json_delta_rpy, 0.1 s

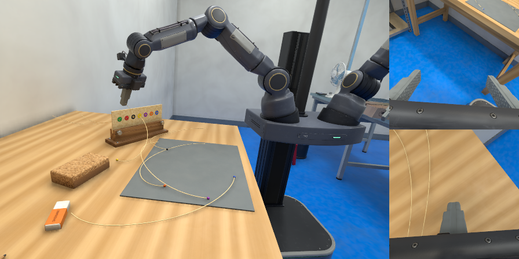R 106 -805 896, -25 -30 -92, -74 67 -2, 0. L 408 76 937, 32 -73 -60, -88 -46 10, 110. Camera 963 -636 1077, -94 12 -31, 11 99 7

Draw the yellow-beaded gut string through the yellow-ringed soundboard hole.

{"right": {"position": {"x": -16.9, "y": -8.2, "z": 1.8}, "rotation": {"roll": -2.5, "pitch": 2.3, "yaw": 0.4}}}
